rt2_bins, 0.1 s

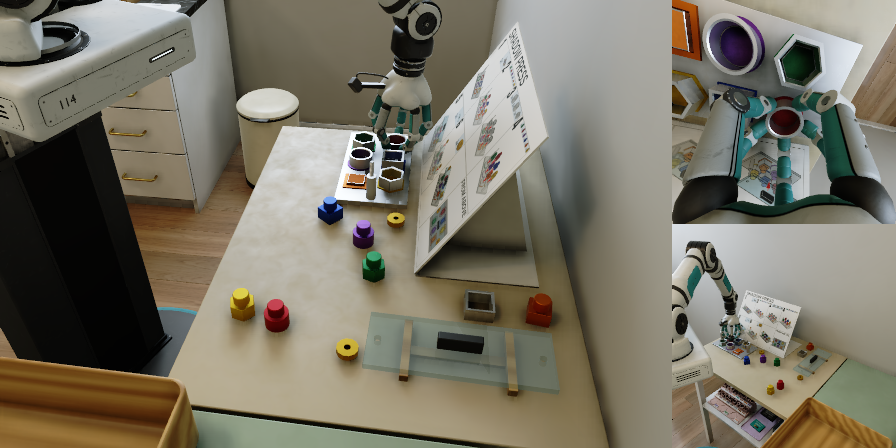R 431 467 816, -7 -5 -100, 32 94 -7, 41, tips 0 -28 146, 28 -9 146, 17 23 146, -16 22 146, -27 -9 146. Base. Camera 834 -488 1418, -39 68 -62, 87 49 -1

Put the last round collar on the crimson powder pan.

0 128 128 129 128 128 128 213 128 124 130 134 125 131 131 133 131 125 133 131 122 126 131 128 128 128
